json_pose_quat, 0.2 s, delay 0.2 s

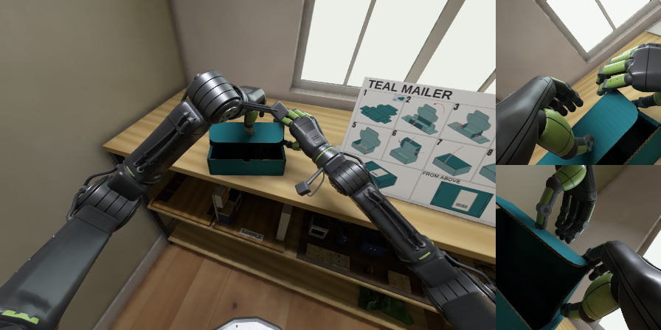R 578 -126 993, 82 34 -46, 35 34 87, 57, tips 15 11 126, 21 83 127, 4 83 127, -13 78 123, -28 81 110. L 559 -45 1039, 36 -15 -92, -85 36 -39, 46, tips 15 -17 124, 21 -78 125, 4 -77 125, -13 -77 122, -27 -79 109. Base. Camera 105 -6 1321, 72 -3 -70, -4 -100 0
{"right": {"position": [0.578, -0.126, 0.993], "rotation": [0.327, 0.409, 0.751, 0.402], "gripper": 0.057, "thumb": [0.015, 0.011, 0.126], "index": [0.021, 0.083, 0.127], "middle": [0.004, 0.083, 0.127], "ring": [-0.013, 0.078, 0.123], "little": [-0.028, 0.081, 0.110]}, "left": {"position": [0.559, -0.045, 1.039], "rotation": [0.111, -0.540, 0.818, -0.162], "gripper": 0.046, "thumb": [0.015, -0.017, 0.124], "index": [0.021, -0.078, 0.125], "middle": [0.004, -0.077, 0.125], "ring": [-0.013, -0.077, 0.122], "little": [-0.027, -0.079, 0.109]}, "base": [0.000, 0.000, 0.000]}

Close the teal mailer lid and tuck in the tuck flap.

{"right": {"position": [0.606, -0.147, 0.986], "rotation": [0.267, 0.385, 0.824, 0.319], "gripper": 0.095, "thumb": [0.015, -0.009, 0.124], "index": [0.021, 0.102, 0.126], "middle": [0.004, 0.102, 0.125], "ring": [-0.013, 0.103, 0.122], "little": [-0.027, 0.102, 0.104]}, "left": {"position": [0.560, -0.044, 1.031], "rotation": [0.109, -0.539, 0.820, -0.161], "gripper": 0.047, "thumb": [0.015, -0.016, 0.125], "index": [0.021, -0.077, 0.125]}}
